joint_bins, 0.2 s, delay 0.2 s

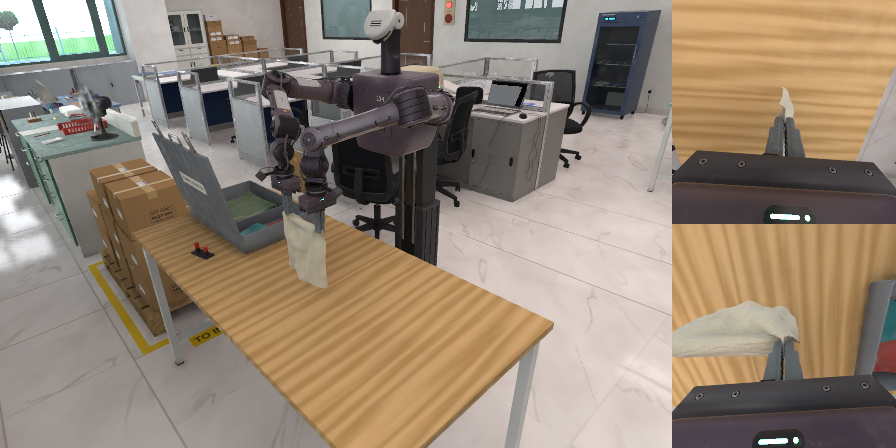R joints 105 14 -114 86 -70 15 -19, 514 -44 1065, 1 0 -100, 1 -100 0, 2. L joints 105 28 -116 90 -71 13 62, 523 143 1062, 0 0 -100, 100 1 0, 2. Torso joints 867. Base. Camera 1232 1124 1674, -56 -70 -44, -77 64 -5

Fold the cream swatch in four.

128 128 128 128 128 128 128 0 128 128 128 128 128 128 128 0 128 128 128 128
